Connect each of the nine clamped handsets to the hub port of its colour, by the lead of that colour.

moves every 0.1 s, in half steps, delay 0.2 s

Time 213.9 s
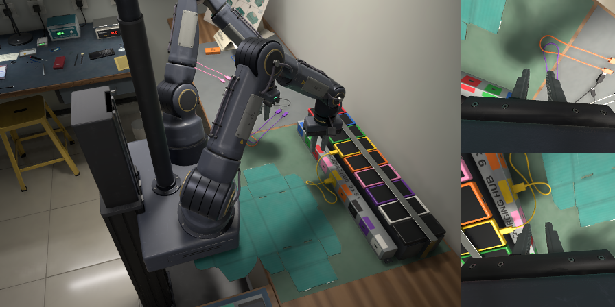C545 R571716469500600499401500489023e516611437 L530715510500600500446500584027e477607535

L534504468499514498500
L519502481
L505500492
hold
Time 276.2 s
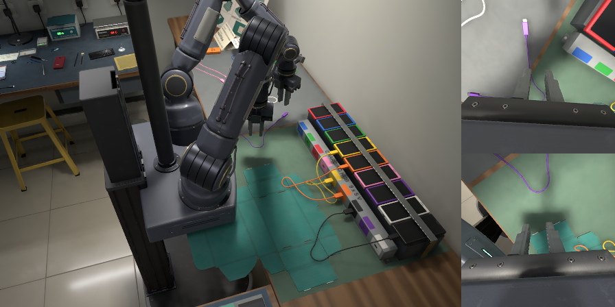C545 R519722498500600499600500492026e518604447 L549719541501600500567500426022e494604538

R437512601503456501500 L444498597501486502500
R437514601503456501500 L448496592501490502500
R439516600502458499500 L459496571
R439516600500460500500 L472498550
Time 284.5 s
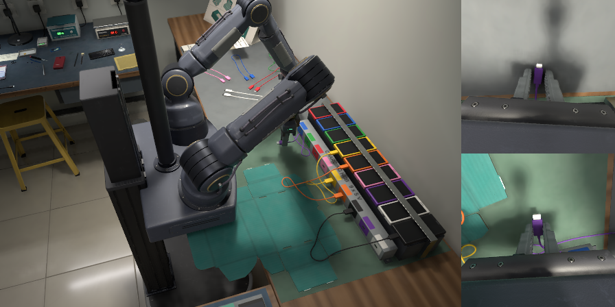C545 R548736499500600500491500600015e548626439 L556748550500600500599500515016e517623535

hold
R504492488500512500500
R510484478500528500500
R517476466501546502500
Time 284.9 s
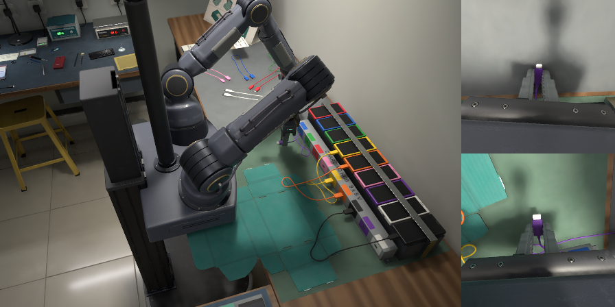C545 R548736498500600500492500600015e548626439 L556748549500600500599500515012e517623535

R521470462500560500500 L499496498
R522468459500568500500 L498484497
R523470456500570500500 L498470492500502500500
R523470456500568500500 L496454481500508500500
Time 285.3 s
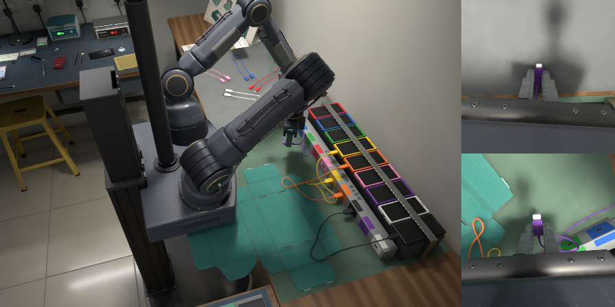C545 R552731492500600500528500596015e546621434 L556748549500600500599500515012e517623535

R523470456500568500500 L494442466500514500500
R523470456500570500500 L491440447500524500500
R523470456500568500500 L489446435500532500500
R524470455498568501500 L487450428500536500500
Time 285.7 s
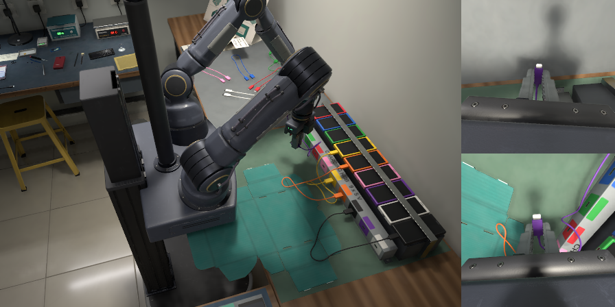C545 R557725483500600501571500570015e541614427 L556738544500600500600500508012e513616532

R524472455498570501500 L487452424500536500500
R525472457500570500500 L486454422500536500500
R523472456499570498500 L486456422500536500500
R524472455499570498500 L486456422500538500500
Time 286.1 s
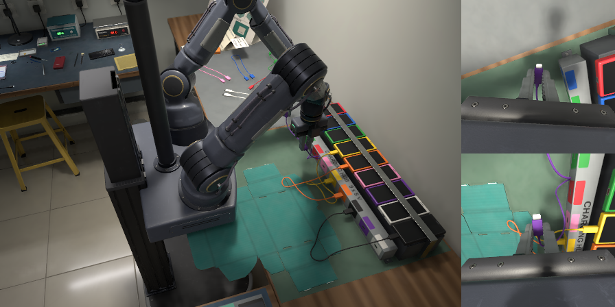C545 R563719474500600500596500527015e537608422 L553728529500600500598500482012e506608525

R524472455500570500500 L485458420500536500500
R524474455500568500500 L485460420498536501500
R524476455500568500500 L487462421498536501500
R524476455500568500500 L486464422500536500500
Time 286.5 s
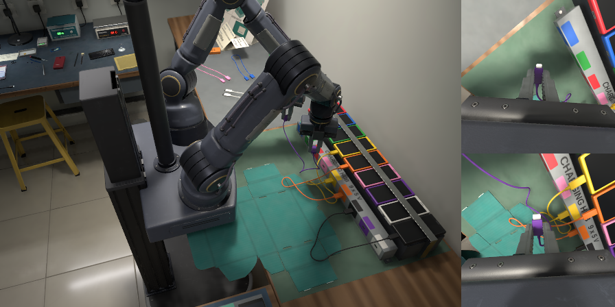C545 R568713464500600500597500476015e532604417 L550719513501600500590500457012e499602519

R526478454500570500500 L486466419500536500500
R524480455500564500500 L485468418500534500500
R526482454500556500500 L485472418500534500500e493496485
R524484455499538498500 L484476419500534500500e497498483
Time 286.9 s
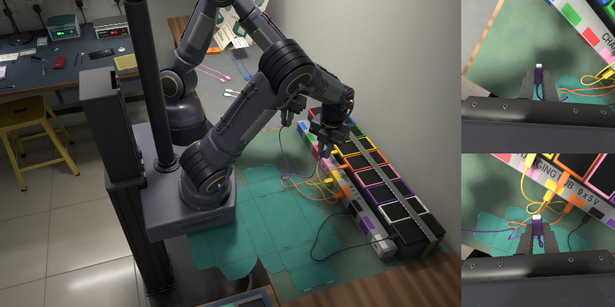C545 R574708453500600500569500428015e527601413 L547711494500600500574500432012e494598513

R520490460499518498500 L486480422498532501500
R512496477 L485486429498524501500
L489490439500512500500
L491494454
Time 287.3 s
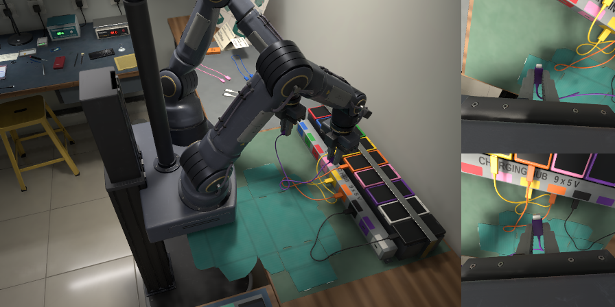C545 R578706446501600500555500417015e526600410 L545707479500600500558500419012e493598511

L493496469500502500500
L493498485
R498498501 L497498495
hold
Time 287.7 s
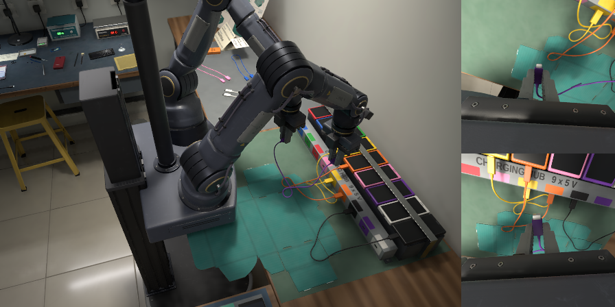C545 R579706445501600500556499417015e526600410 L544706470500600500555500417012e494598506

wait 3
R497498502 L498500504
hold
L498500504
hold
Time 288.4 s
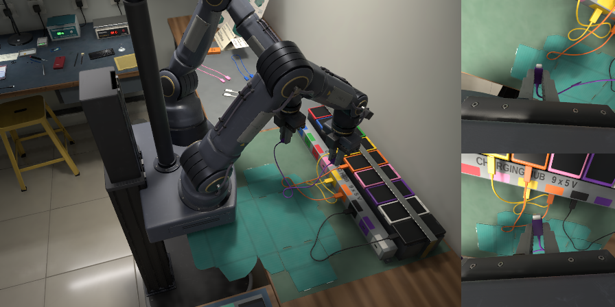C545 R579706446501600500556500417015e526600410 L543706470500600500555500417012e494598505

hold
hold
B502499496
B505497483
R498500501 B510494465
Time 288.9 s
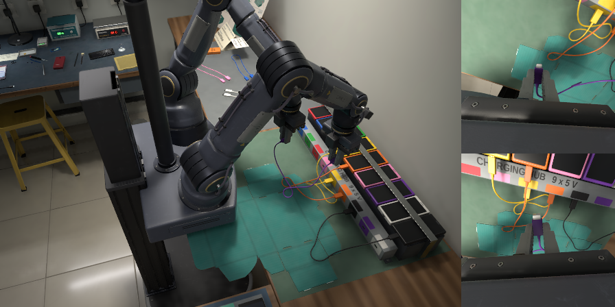C545 R579706446501600500556499417015e526600410 L543706471500600500555500417012e494598506

R500500500501500502500 B514491449
B517488439
B517488435
B516489439
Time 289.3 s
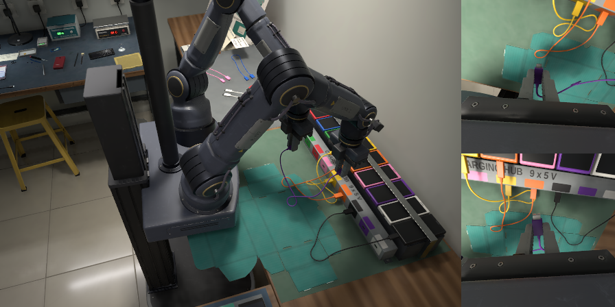C545 R583706427500600500544500410015e526601399 L551706456500600500543500410012e507598498

B514490447
B510493462
B506497480
hold
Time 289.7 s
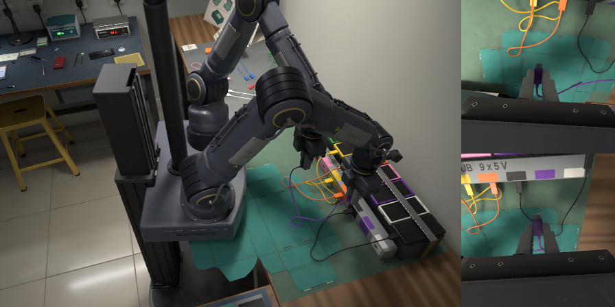C545 R583706406500600500530500405015e524601388 L556706440500600500530500405012e517598489

L498498504497500499500
hold
hold
hold
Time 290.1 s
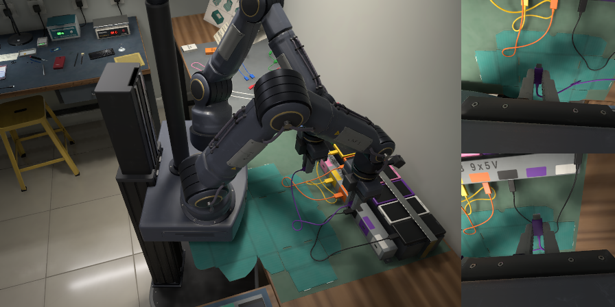C545 R583706404500600500529500404015e523600385 L557706438500600499528499404012e520598486

hold
L498498504
hold
hold
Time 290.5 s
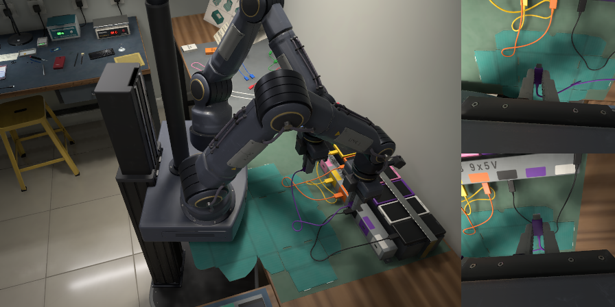C545 R583706404500600500529500404015e523601385 L557706438500600499528499404012e520598486

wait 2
R507524503 L497518499
R515554505 L496536498
R516588504 L496544498
R513610502 L497536499502500499500
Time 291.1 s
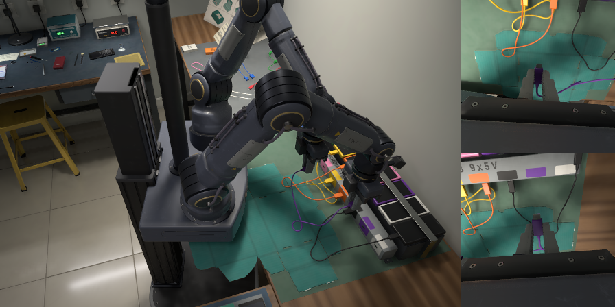C545 R584710404500600500529500404015e527603386 L557709438500600500528500404012e521599485

R514618503499500498500 L496520500
R518612506 L497506499500500500500
R521580508
R521550508
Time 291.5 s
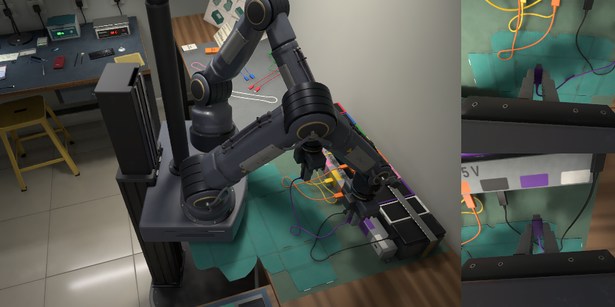C545 R587730405500600500529500404015e539611389 L556715437500600500528500404012e523601482

R515522505
hold
hold
hold
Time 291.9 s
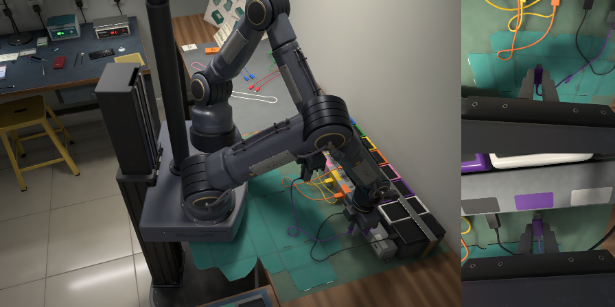C545 R592742406500600500529500404015e547620392 L556715437500600500528500404012e523601482

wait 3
L496498500
hold
hold
L498500501
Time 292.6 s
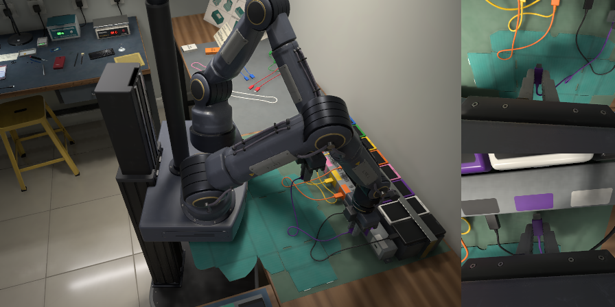C545 R592742406500600500529500404015e547620392 L556715437500600500528500404012e523601482

hold
R501498502
R508498505
R514498508
R514498508
R513496506
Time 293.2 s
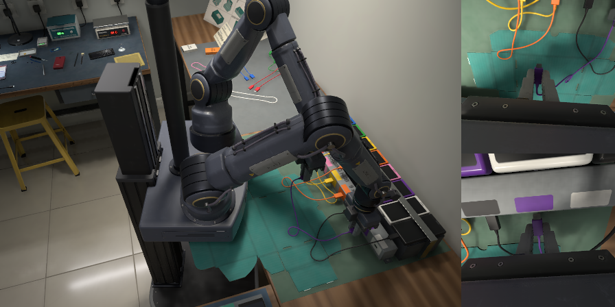C545 R593742406500600500529500404015e548621392 L556715437500600500528500404012e523601482

R516494507
R521494508
R525492511
R527492510
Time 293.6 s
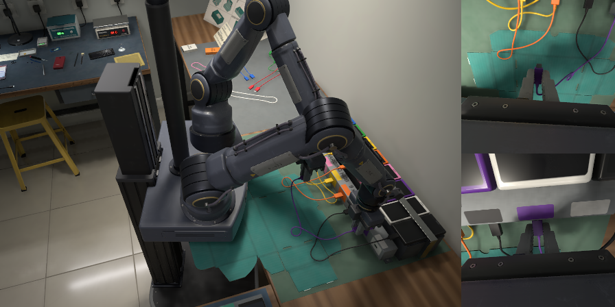C545 R595742407499600499529500404015e549622393 L556715437500600500528500404012e523601482

hold
R524494509
hold
hold
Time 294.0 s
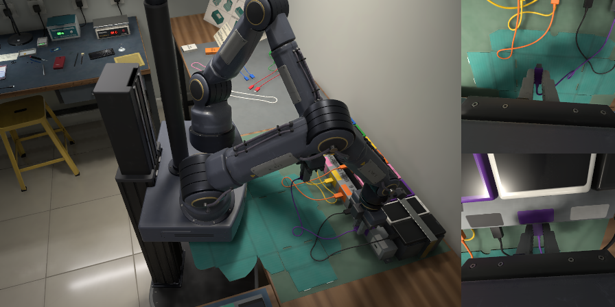C545 R596742407497600499529500404015e550624393 L556715437500600500528500404012e523601482

R505496504
R493498500
R490498499
hold
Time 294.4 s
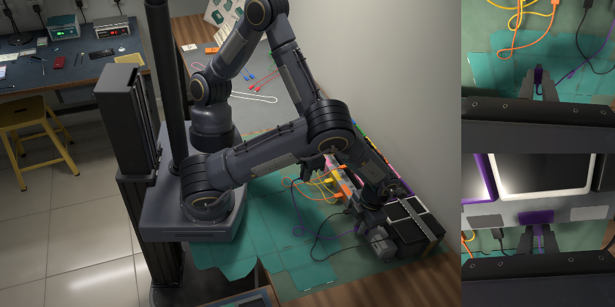C545 R596742407498600499529500404015e550623393 L556715437500600500528500404012e523601482

hold
R497498502500500500500
hold
hold
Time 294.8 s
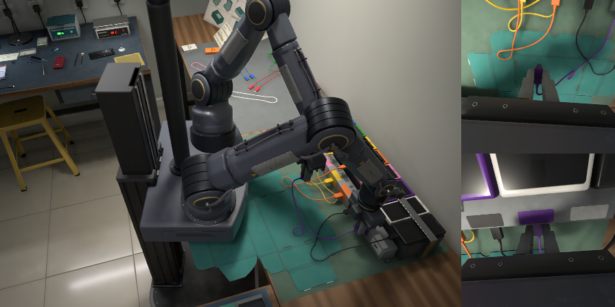C545 R596742407501600500529499404015e549622393 L556715437500600500528500404012e523601482

R496498500
R498498501500500500500
hold
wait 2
R498498501500500500511
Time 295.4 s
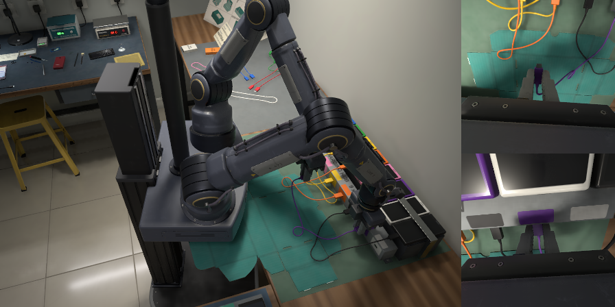C545 R596742407501600500528499404015e549622393 L556715437500600500528500404012e523601482

hold
hold
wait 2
R495484499
R488462496
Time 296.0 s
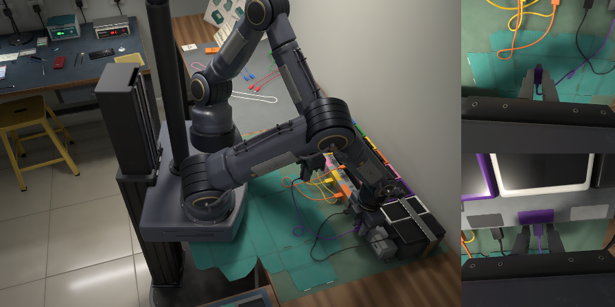C545 R596742407501600500528500404026e549622393 L556715437500600500528500404012e523601482

R475440478
R459428452 L498498501
R447426432 L514500496
R442430427 L537502487
